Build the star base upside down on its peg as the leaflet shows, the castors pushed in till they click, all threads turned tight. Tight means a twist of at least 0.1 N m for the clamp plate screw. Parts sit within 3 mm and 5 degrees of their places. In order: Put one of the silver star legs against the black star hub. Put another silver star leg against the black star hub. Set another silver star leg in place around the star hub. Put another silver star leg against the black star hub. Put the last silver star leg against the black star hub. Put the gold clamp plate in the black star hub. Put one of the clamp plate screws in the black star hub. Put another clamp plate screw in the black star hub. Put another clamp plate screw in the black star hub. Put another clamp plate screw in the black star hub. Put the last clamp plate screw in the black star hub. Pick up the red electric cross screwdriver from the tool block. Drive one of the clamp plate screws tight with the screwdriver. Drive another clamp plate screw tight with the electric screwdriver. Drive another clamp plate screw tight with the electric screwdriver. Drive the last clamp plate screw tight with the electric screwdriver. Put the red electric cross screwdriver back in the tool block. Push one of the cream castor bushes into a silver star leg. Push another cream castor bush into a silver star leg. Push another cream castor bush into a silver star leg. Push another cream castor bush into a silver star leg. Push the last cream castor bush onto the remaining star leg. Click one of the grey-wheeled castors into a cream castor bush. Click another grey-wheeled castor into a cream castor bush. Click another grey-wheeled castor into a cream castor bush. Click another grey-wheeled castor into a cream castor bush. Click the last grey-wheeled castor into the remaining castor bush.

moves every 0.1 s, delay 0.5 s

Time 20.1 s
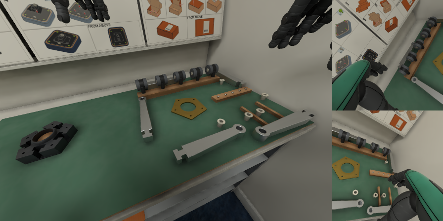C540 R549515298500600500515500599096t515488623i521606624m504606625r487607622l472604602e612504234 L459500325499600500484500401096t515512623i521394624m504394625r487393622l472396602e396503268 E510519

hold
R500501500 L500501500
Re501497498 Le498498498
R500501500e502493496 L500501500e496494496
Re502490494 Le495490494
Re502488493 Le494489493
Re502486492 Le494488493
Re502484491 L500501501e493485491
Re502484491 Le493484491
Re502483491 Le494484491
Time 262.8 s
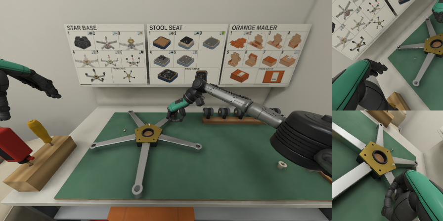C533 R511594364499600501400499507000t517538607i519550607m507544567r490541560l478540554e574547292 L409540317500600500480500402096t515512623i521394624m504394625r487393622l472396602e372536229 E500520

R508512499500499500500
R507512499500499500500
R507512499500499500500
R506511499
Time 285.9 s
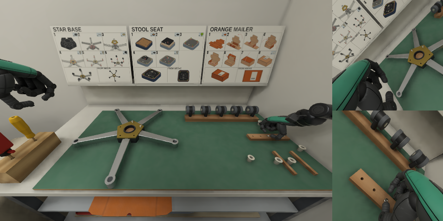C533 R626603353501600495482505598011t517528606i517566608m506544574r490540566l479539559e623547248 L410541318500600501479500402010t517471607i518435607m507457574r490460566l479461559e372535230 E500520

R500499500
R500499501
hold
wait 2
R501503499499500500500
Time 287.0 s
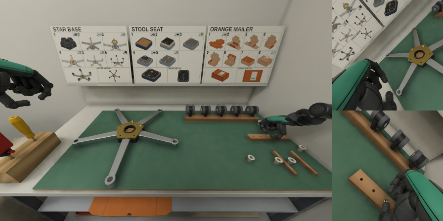C533 R626603353501600495482505598011t517528606i517566608m506544574r490540566l479539559e623547249 L410540318500600500479500402010t517471607i518435607m507457574r490460566l479461559e372535229 E500520

R500503499
hold
hold
R500500498
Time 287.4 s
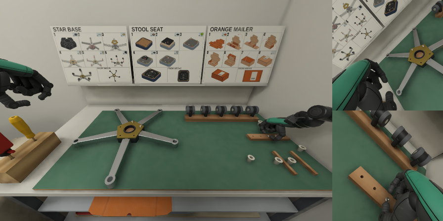C533 R627606353501600495482505598011t517528606i518565607m506544574r490540566l479539559e623548249 L410540318500600500479500402010t517471607i518435607m507457574r490460566l479461559e372535230 E500520

R500499497i500501502
R500501498
R500504498
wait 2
Ri499499501
hold
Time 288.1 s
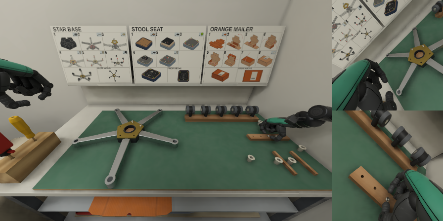C533 R627606353501600495482505598011t517528606i518566608m506544574r490540566l479539559e623547249 L410540318500600500479500402010t517471607i518435607m507457574r490460566l479461559e372535229 E500520

Rt500503500i500497501
Rt500505500i500495500
hold
Ri500495500
Rt500502500i500496501
R501503499i500496501
Rt500502500i500496501
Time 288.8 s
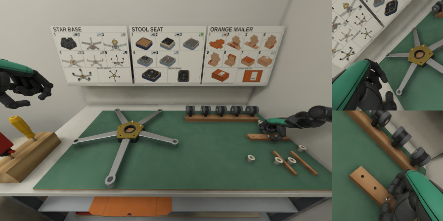C533 R627606353501600495482505598011t517529606i518565608m506544574r490540566l479539559e623548249 L410540318500600500479500402010t517471607i518435607m507457574r490460566l479461559e372535229 E500520

Rt500503500i500496501
Rt500503500i500496501
Rt500499499i500499500
Rt501502498i501498498m500500498r500500499l500500499
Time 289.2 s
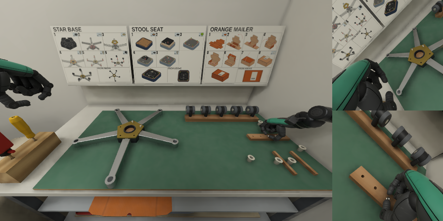C533 R627606353501600495482505598003t517534606i518559607m506544574r490540566l479539559e623548249 L410540318500600500479500402010t517471607i518435607m507457574r490460566l479461559e372535229 E500520

Rt501503497i501497497m500500497r500500497l500500497
Ri500497499m500500497
Rm500500497r500500497
R500503499m500500497r500500497l501501498
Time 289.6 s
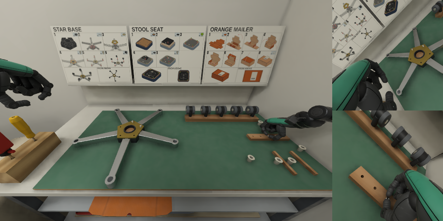C533 R627606353501600495482505598000t517535607i518556608m506544574r490540566l479539559e623548249 L410540318500600500479500402010t517471607i518435607m507457574r490460566l479461559e372535230 E500520

Rm500500497l501501498
Rm500500497r500500497l500501498
hold
Rm500500497r500501498l500500498
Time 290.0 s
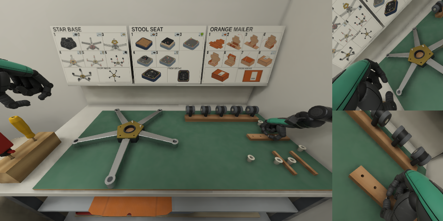C533 R627606353501600495482505598000t518535606i519556607m506544571r490540563l479539557e623548249 L410540318500600500479500402010t517471607i518435607m507457574r490460566l479461559e372535229 E500520

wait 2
Rt499504499m500500499r499501499l500501499
hold
R500500499
R500496499
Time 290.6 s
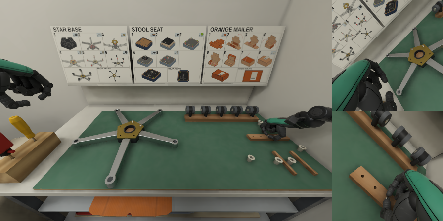C533 R627606353501600495482505598000t518535606i519556607m507544567r491540559l479540554e623548249 L410540318500600500479500402010t517471607i518435607m507457574r490460566l479461559e372535229 E500520

R500492499i501496498r500501499e501494498
R500489500i501496498
R500486500t501502499i501497499m500500501r500500501l500500501
R500485500m500500502l500499502
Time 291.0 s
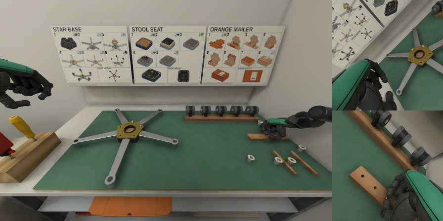C533 R627606353501600495482505598000t518535606i519556607m507544565r490541558l478541552e623548249 L410540318500600500479500402010t517471607i518435607m507457574r490460566l479461559e372535230 E500520

R500490500r500499502
Rt500502499m500500502r500500502
hold
hold
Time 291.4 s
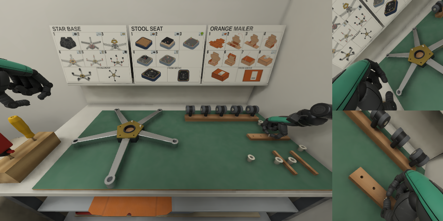C533 R627603352501600495482505598000t517535606i519556608m507544565r490542557l478541552e623546248 L410540318500600500479500402010t517471607i518435607m507457574r490460566l479461559e372535229 E500520

hold
R488499498500498500500
R474499497500496500500
R467498497500495500500
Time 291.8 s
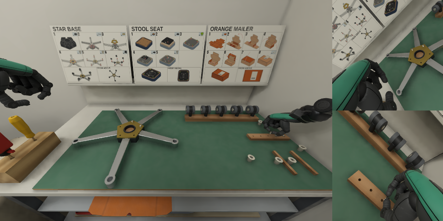C533 R627599352501600495482505598000t518535607i519556608m507544567r490541559l478540554e623545248 L410540318500600500479500402010t517471607i518435607m507457574r490460566l479461559e372535229 E500520

R465498497500494500500
R463499497500494500500
R462499497500494500500
R460498497500493501500
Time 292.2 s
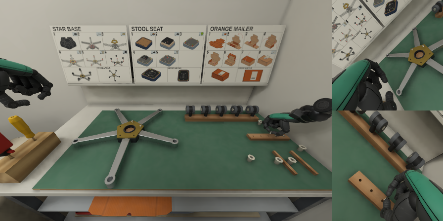C533 R625599352501600495481505598000t518535607i519556608m507544567r490542560l478540554e623545248 L410540318500600500479500402010t517471607i518435607m507457574r490460566l479461559e372535229 E500520

R458498498500492501500
R456499499500491500500e497498509
R455499499500491500500
R455499499500492500500
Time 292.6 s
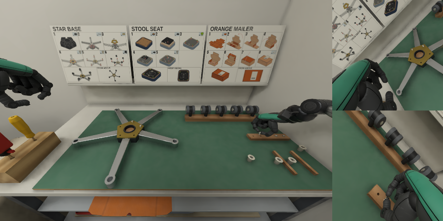C533 R610598351502600495473505596000t518535607i519556608m507544567r490542560l478540554e624545246 L410540318500600500479500402010t517471607i518435607m507457574r490460566l479461559e372535229 E500520

R455499499499492501500
R455499499499491501500
R455499499500491500500
R455499499500491500500
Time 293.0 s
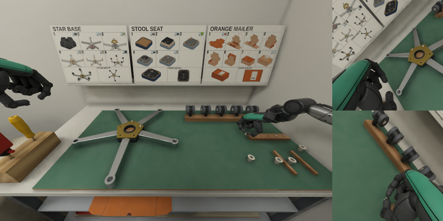C533 R592598349502600495462505592000t518535607i519556608m507544567r490542560l478540554e623545249 L410540318500600500479500402010t517471607i518435607m507457574r490460566l479461559e372535229 E500520

R455499499500491501500e488499520
R455499499500491501500
R457498499501492500500
R463500499500493500500
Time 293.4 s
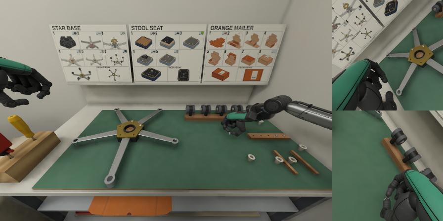C533 R572597349502600495450506587000t518535607i519556608m507544567r490542560l478540554e620545255 L410539317500600500479500402010t517471607i518435607m507457574r490460566l479461559e372535229 E500520

R471499500500495500500
R484499500500497500500
hold
hold
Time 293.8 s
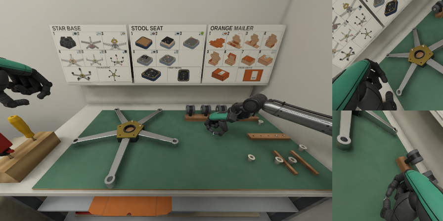C533 R552597348503600495439505579000t518535607i519556608m507544567r490542560l478540554e615545263 L410540318500600500479500402010t517471607i518435607m507457574r490460566l479461559e372535229 E500520

hold
hold
hold
R500501500
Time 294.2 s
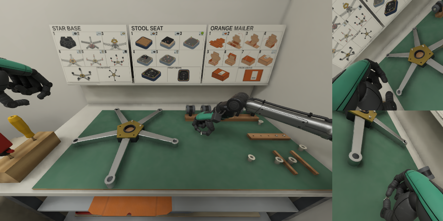C533 R540597348504600496433506574000t518535607i519556608m507544567r490542560l478540554e611546269 L410540317500600500479500402010t517471607i518435607m507457574r490460566l479461559e372535229 E500520

hold
hold
hold
R489492500500498500500
R475485500500496500500
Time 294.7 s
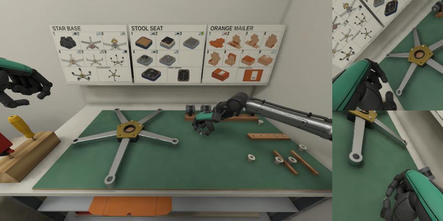C533 R540597348503600496433506574000t518535607i519556608m507544567r490542560l478540554e611546269 L410540318500600500479500402010t517471607i518435607m507457574r490460566l479461559e372535229 E500520

R461487500500494500500e482494519
R451494500500492500500e475496524
R447498500500491500500e471499525
R447500500500491500500e468501524
R447499500501491500500e466501523
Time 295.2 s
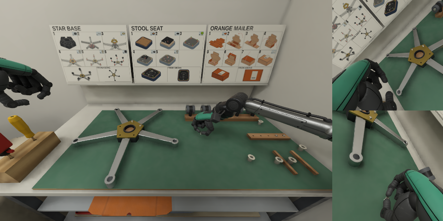C533 R538596348503600496432506573000t518535607i519556608m507544567r490542560l478540554e610546270 L410540318500600500479500402010t517471607i518435607m507457574r490460566l479461559e372535229 E500520

R447499499501491500500e464501521
R447500499500491500500e461501519
R447499500500491500500i500496497e459500517
R447499500501491500500t500503499r500500499l501500500e457501514
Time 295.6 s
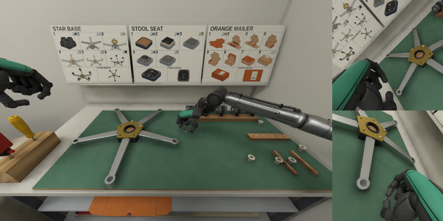C533 R519593348504600495424506565000t518535607i519556608m507544567r490542560l478540554e599545280 L410540318500600500479500402010t517471607i518435607m507457574r490460566l479461559e372535229 E500520

R447500500501491500500i501495497m500500499l501500499e455502511
R447499500500491501500t501505498i501496498m500500498r500500498e452501508
R447500499500491501500r500501498l500501499e449501505
R448499500501492500500m500500498l500501499
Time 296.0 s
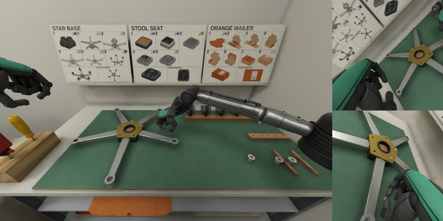C533 R496593348505600496416507554000t518535607i519556608m507544567r490542560l478540554e583545289 L410540318500600500479500402010t517471607i518435607m507457574r490460566l479461559e372535229 E500520

R449500500501492500500
R454502500501492501500
R460504500501493501500
R472508500501495500500
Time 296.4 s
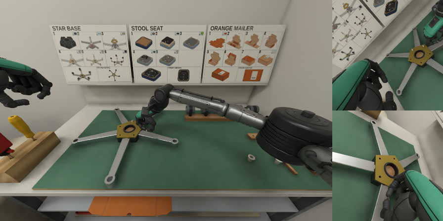C533 R473593348506600496410507542000t518534607i519555607m507544567r490542559l479540553e563546294 L410540318500600500479500402010t517471607i518435607m507457574r490460566l479461559e372535229 E500520

R483511500
R493508501
hold
hold
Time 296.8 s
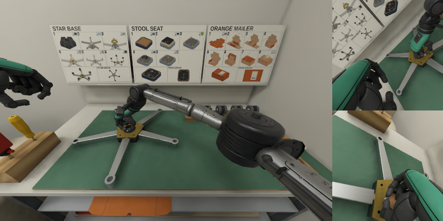C533 R451593347507600497405507530000t518534607i519555607m507544565r490543558l478541552e538546293 L410540318500600500479500402010t517471607i518435607m507457574r490460566l479461559e372535229 E500520

hold
R500496500
R500493500
R500491500
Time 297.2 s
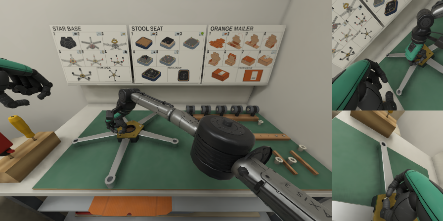C533 R442597347507600498404507526000t518534607i519555607m507544565r490543558l478541552e525547288 L410540318500600500479500402010t517471607i518435607m507457574r490460566l479461559e372535229 E500520

R500491499
R500494499499499500500
R501497500
R500499500500500500500
